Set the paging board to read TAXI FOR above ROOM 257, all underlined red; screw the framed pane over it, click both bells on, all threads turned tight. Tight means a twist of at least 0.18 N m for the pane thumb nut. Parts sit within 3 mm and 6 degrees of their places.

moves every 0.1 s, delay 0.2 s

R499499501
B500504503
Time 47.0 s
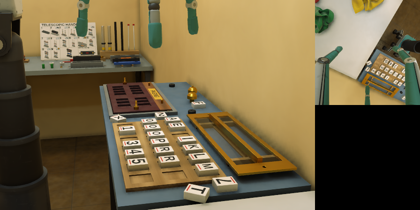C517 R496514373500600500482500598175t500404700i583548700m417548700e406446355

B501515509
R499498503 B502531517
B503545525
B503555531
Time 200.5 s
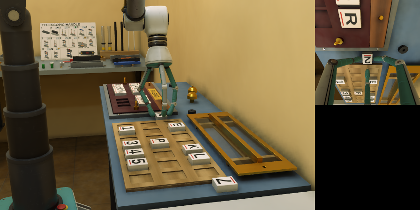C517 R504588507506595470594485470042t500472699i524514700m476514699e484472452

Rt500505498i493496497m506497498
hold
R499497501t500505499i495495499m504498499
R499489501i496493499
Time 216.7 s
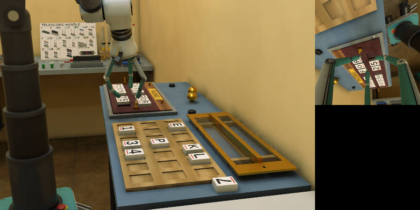C517 R479576525507592539423480560056t500464700i530517700m471517699e454467419

R525498437499545501500
R525498437499545501500
R526499437499545501500
R526499438499545501500
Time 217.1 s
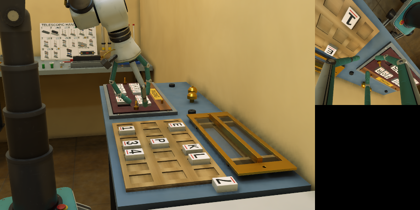C517 R489576503524593529463481591057t500465700i530518700m469518699e447456413

R527499438499545501500
R527498438500545501500
R528498437500545501500
R528498438500545501500
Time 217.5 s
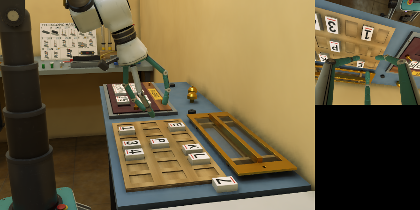C517 R499576481534593513514482597058t500465700i530518700m469518699e444449411

R529498438499545501500
R529498438499545501500
R529498438500544501500
R529499437500544501500
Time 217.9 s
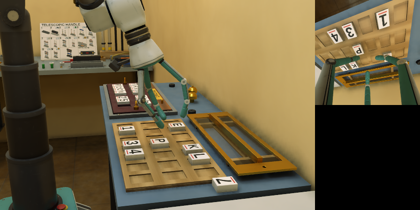C517 R509576458534594495561482577058t500465700i530518700m469518699e443445410

R530498437500544501500
R530498436500545501500
R531498436500545501500
R530498436500545500500
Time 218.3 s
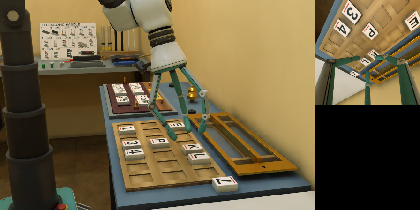C517 R519576436525594479592483537058t500465700i530518700m469518699e445447411

R528501440501543500500e520525513
R525506445501539500500e524528517
R520512458500530500500
R512519474500518500500
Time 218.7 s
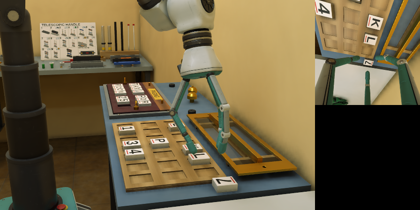C517 R529576413511595471598484486058t500465700i530518700m469518699e449453414

R504519489
R500512497499502499500
hold
hold
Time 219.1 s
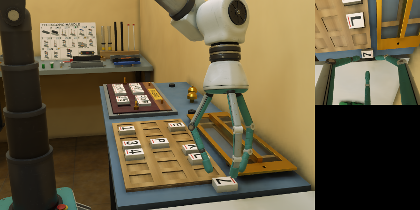C517 R535582402502595470590486460058t500465700i530518700m469518699e455461419

hold
hold
hold
R498498501
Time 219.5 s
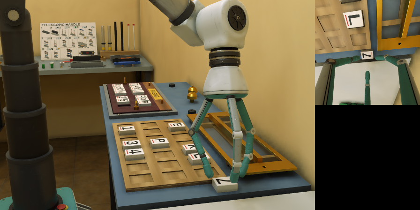C517 R535584402503595469590484460058t500465700i530518700m469518699e456462419

R498497501
hold
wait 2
R499504500500496500500
R499509499500493500500
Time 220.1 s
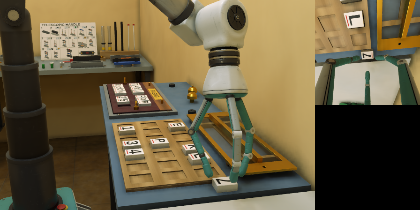C517 R535584402503595469590484460058t500465700i530518700m469518699e455462419

R499513499500492500500
R499512500t500503500i497498500m502499500
R499508501500497500500t500509500i492495500m507496500
Rt500511500i490494500m510494500
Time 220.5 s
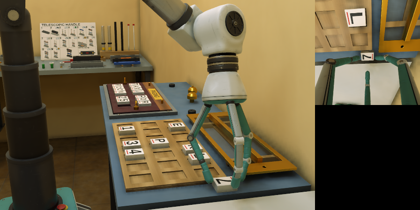C517 R535587402505595469593485466057t500465700i530518700m469518699e455463419

Rt500505499i494497499m506496499
Rt500504498i494494497m504498498
hold
R499497500t500508499i492491498m504498500
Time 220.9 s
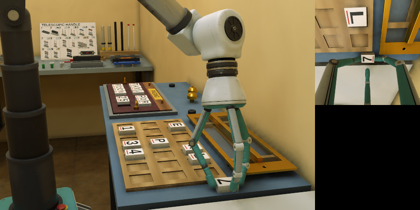C517 R535589402505595470593485467042t500472700i525517700m478512699e456465420

R499488501i493492499m503498500
R498476502500499500500
R494464510500495500500
R489458520500489500500i493490498
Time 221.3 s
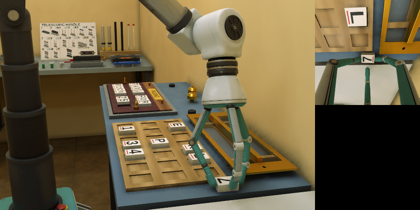C517 R535587402505595470593485468039t500472700i524517700m482511698e456464420

R481465535499478500500
R474477548499467499500
R469489557499460499500
R467495561499457499500
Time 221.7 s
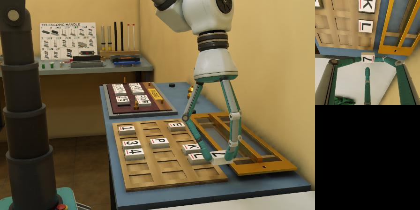C517 R533576407509595470596484478039t500473700i524517700m482510698e451454415

R468498562499457500500
R468499562500458500500
R468499562500458500500
R468499560500458499500
